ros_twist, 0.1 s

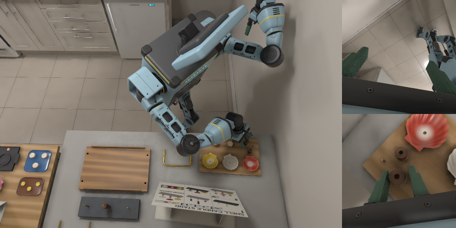R 524 39 55, 57 8 -82, 13 -99 0, 36. L 130 477 374, -1 0 -100, 0 -100 0, 110. Base. Camera 591 -582 1378, -34 30 -89, 69 73 -2

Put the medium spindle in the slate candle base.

right_twist: {linear: {x: 0.000, y: 0.000, z: 0.000}, angular: {x: 0.00, y: 0.00, z: 0.00}}
right_gripper: {position: 0.033}
left_twist: {linear: {x: 0.000, y: 0.000, z: 0.000}, angular: {x: 0.00, y: 0.00, z: 0.00}}
left_gripper: {position: 0.110}
cmd_vel: {linear: {x: 0.000, y: 0.000}, angular: {z: 0.00}}
